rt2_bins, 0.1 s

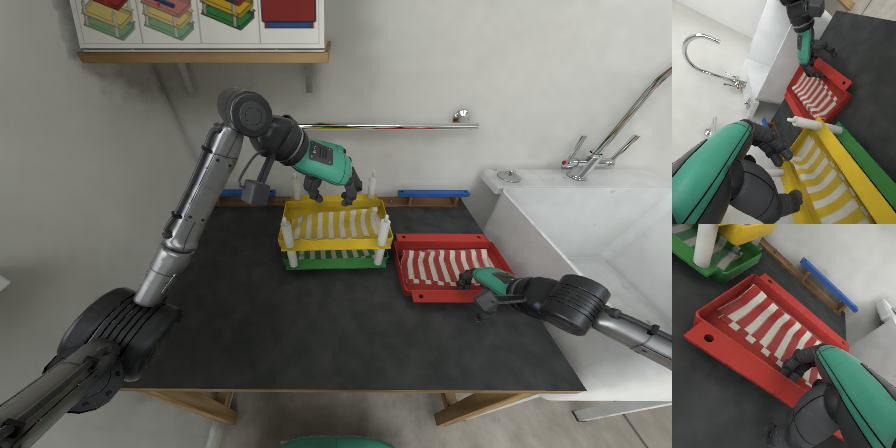R 426 -310 24, 1 1 -100, 100 0 1, 55, tips 15 12 124, 24 82 125, 6 82 125, -10 40 66, -22 39 59. L 535 8 239, 42 -1 -91, 0 100 -1, 36, tips 15 -21 124, 24 -72 125, 6 -72 125, -10 -40 66, -21 -39 60. Base. Head 0 33. Camera 167 0 512, 73 0 -68, 0 -100 0

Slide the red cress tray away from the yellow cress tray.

0 128 128 128 128 128 128 111 128 128 128 128 128 128 128 128 128 128 128 128 128 128 128 128 128 128 128 128 128 158 128 128 128 128 128 128 128 128 128 128 128 128 128 128 128 125 128 128 128 128
